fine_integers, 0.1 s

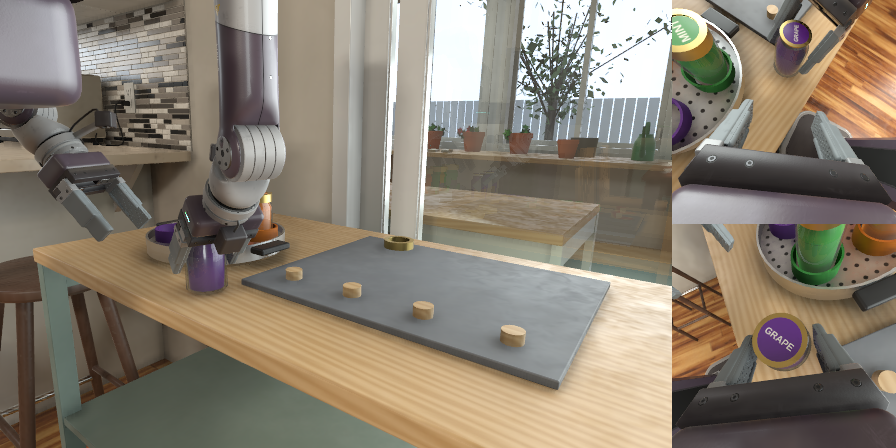R 364 -49 49, 24 64 -73, 94 -35 -1, 74. L 320 79 91, 21 -64 -74, -95 -32 1, 79. Base. Camera -83 -546 245, 83 51 -22, 52 -85 2
36388,-4934,4912,-21245,-14635,-8385,7362,32037,7861,9109,21021,-15009,8067,7897,0,0,0

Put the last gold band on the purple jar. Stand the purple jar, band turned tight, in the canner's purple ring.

36486,-4930,7327,-21245,-14634,-8383,7362,32053,7859,9105,21025,-15012,8059,7897,-12,-1,-1
